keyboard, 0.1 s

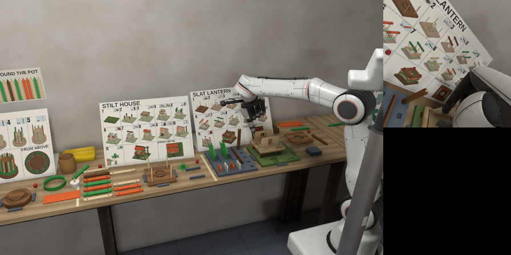R 280 712 1362, 27 96 1, 9 -3 100, 5, tips 22 46 176, 22 84 177, 8 62 105, -14 57 93, -30 55 85. Base. Camera 871, 0 46 89, 100 1 0

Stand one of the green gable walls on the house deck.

> a4 s3 q4 x3 thumb 0 -7 2 index -1 10 3 middle 0 0 5 ring 0 0 3 little 0 0 3
